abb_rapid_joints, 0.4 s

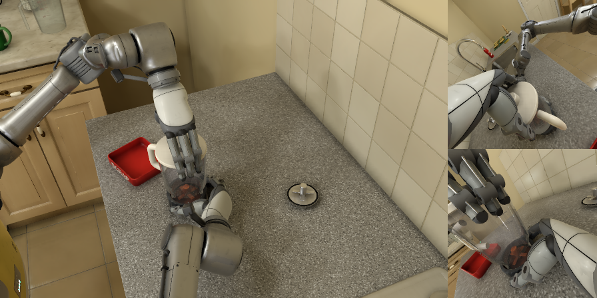R joints 81 78 -66 124 130 -22 45, 548 -67 24, -38 82 -42, 91 42 0, 86, tips 10 0 134, 26 102 135, 7 103 135, -11 43 71. L joints 106 44 -52 96 119 -77 -7, 537 -58 148, 3 0 -100, 3 100 0, 100, tips 10 3 134, 26 -115 133, 8 -110 136, -10 -109 133. Torso joints 450. Base. Camera 380 -735 768, 27 70 -67, 91 -40 -5
T_ROB_R: MoveAbsJ [81.1,77.8,-66.3,124.1,130.5,-22.3,45.1], vmax, fine, tool0;
T_ROB_R: g_MoveTo 85.7;
T_ROB_R: Set_thumb [10.4,0.4,133.8];
T_ROB_R: Set_index [25.6,102.0,135.4];
T_ROB_R: Set_middle [7.1,102.6,135.0];
T_ROB_R: Set_ring [-10.7,43.3,70.6];
T_ROB_L: MoveAbsJ [105.8,43.5,-51.7,95.7,119.2,-77.3,-6.9], vmax, fine, tool0;
T_ROB_L: g_MoveTo 99.7;
T_ROB_L: Set_thumb [9.8,3.0,133.6];
T_ROB_L: Set_index [26.4,-115.4,132.9];
T_ROB_L: Set_middle [7.9,-110.3,136.4];
T_ROB_L: Set_ring [-9.8,-109.2,132.5];
Set_torso [449.5];
Set_base [0.0,0.0,0.0];

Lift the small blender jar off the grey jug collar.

T_ROB_R: MoveAbsJ [81.0,77.8,-66.4,124.0,130.4,-22.3,45.0], vmax, fine, tool0;
T_ROB_R: g_MoveTo 68.7;
T_ROB_R: Set_thumb [14.4,54.4,124.8];
T_ROB_R: Set_index [23.5,74.5,134.7];
T_ROB_R: Set_middle [5.8,74.1,131.1];
T_ROB_R: Set_ring [-10.7,43.3,65.3];
T_ROB_L: MoveAbsJ [118.4,48.1,-68.8,110.7,96.8,-72.3,53.4], vmax, fine, tool0;
T_ROB_L: g_MoveTo 85.0;
T_ROB_L: Set_thumb [-1.2,-46.0,130.6];
T_ROB_L: Set_index [22.0,-92.0,138.0];
T_ROB_L: Set_middle [7.2,-87.2,136.2];
T_ROB_L: Set_ring [-7.1,-97.8,134.1];
Set_base [-0.1,0.1,0.0];
